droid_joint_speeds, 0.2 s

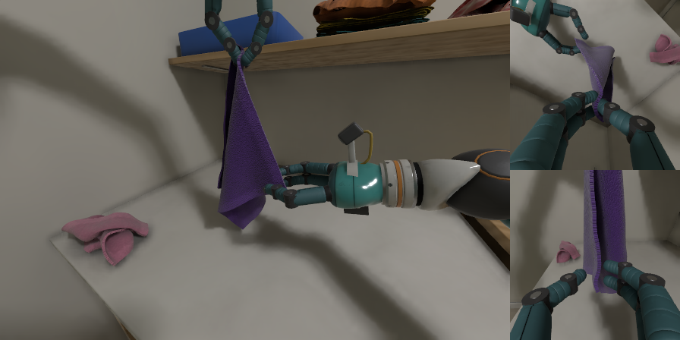R joints 45 25 -41 91 98 -43 33, 445 119 929, 5 97 -25, 100 -5 1, 23, tips 0 -20 145, 12 19 147, -12 19 147. L joints 105 66 -69 107 96 -97 1, 466 193 1131, 24 9 -97, -46 89 -3, 0, tips 0 9 146, 12 -4 147, -12 -3 148. Torso joints 483. Base. Head 26 24. Camera 191 40 1073, 82 40 -41, 43 -90 0

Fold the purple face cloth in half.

[0.00, 0.00, 0.00, 0.00, 0.00, 0.00, 0.00, 0.91, 0.000, 0.013, 0.000, 0.000, -0.015, 0.000, 0.000, -0.015, 0.000, 0.00, 0.00, 0.00, 0.00, 0.00, 0.00, 0.00, 1.00, 0.000, 0.000, 0.000, 0.000, 0.000, 0.000, 0.000, 0.000, 0.000, 0.000, 0.000, 0.000, 0.00, 0.00, 0.00]
